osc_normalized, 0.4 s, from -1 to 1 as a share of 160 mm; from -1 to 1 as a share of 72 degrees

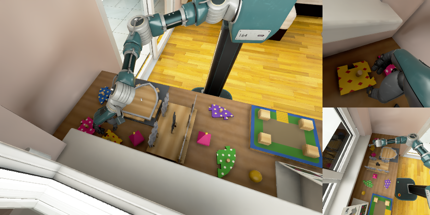R 553 -601 56, 13 -3 -99, 32 -94 7, 36, tips 15 21 124, 24 72 125, 7 72 125, -10 40 66, -22 39 60. Base. Camera 802 -298 669, -53 -11 -84, -12 99 -5

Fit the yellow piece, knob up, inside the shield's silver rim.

[-0.004, 0.002, 0.000, -0.073, 0.001, 0.480, 0.25, 0.000, 0.000, 0.000, 0.000, 0.000, 0.000, 0.000, 0.000, 0.000, 0.000, 0.000, 0.000, 0.000, 0.000, 0.000, 0.000, 0.000, 0.000]
